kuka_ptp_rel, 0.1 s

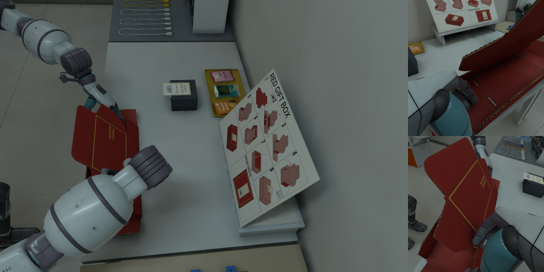R joints 71 30 -43 83 79 -102 -43, 685 -164 109, -29 -24 -93, 0 97 -25, 51, tips 22 22 153, 29 92 154, 6 94 154. L joints 43 58 -42 117 60 -51 37, 567 181 35, -22 -38 -90, -95 27 12, 75, tips 22 -9 153, 30 -106 154, 5 -104 154. Torso joints 491. Base. Camera 799 -627 953, 14 62 -77, 99 -13 8

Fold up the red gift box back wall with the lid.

R: PTP_REL {A1 0.32, A2 -1.48, A3 -0.69, A4 -2.85, A5 -0.63, A6 0.43, A7 -1.35}
R: GRIP(52.4)
L: PTP_REL {A1 0.00, A2 0.00, A3 0.00, A4 0.05, A5 -0.06, A6 -0.03, A7 0.06}
L: GRIP(85.3)
